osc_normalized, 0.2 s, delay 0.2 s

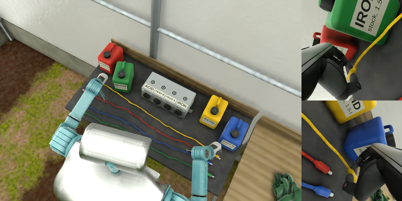R 451 -321 863, -5 -39 -92, 98 -21 4, 2, tips 18 34 106, 18 58 108, 6 45 63. L 497 463 872, 3 40 -92, -100 -5 -5, 3, tips 18 -34 106, 18 -58 108, 6 -45 63. Base. Camera -94 -188 2305, 40 21 -89, 50 -86 3

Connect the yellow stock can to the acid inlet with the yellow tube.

[-0.087, 0.062, 0.147, 0.186, -0.099, -0.056, 1.00, 0.003, 0.016, -0.006, 0.003, -0.012, -0.007, 0.000, 0.000, 0.000, 0.033, -0.037, 0.207, -0.189, -0.092, 0.079, 1.00, 0.000, 0.000, 0.000, 0.000, 0.000, 0.000, 0.000, 0.000, 0.000, 0.000, 0.000, 0.000]
